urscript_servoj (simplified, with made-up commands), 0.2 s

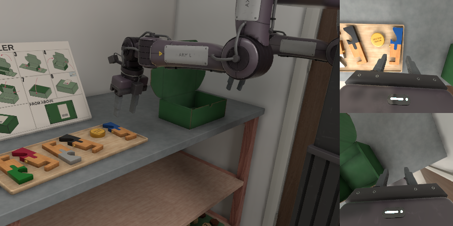R joints -12 0 3 103 -7 -78 20, 443 -234 115, 24 0 -97, -26 -96 -6, 44. L joints -8 0 12 96 -11 -77 7, 444 297 88, 19 3 -98, 14 -99 0, 54. Torso joints 924. Base. Camera -387 810 422, 72 -61 -32, -62 -78 8
right: servoj([-0.2008, 0.0068, 0.0441, 1.8046, -0.1206, -1.3573, 0.3492])
right: rq_move(153)
left: servoj([-0.1363, 0.0016, 0.2120, 1.6740, -0.1894, -1.3382, 0.1224])
left: rq_move(130)
set_torso([0.924])
set_base([0.000, 0.000, 0.0000])

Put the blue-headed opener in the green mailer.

left: servoj([-0.1251, 0.0173, 0.2011, 1.5930, -0.1781, -1.2725, 0.1231])
left: rq_move(140)
set_base([0.000, 0.000, 0.0003])
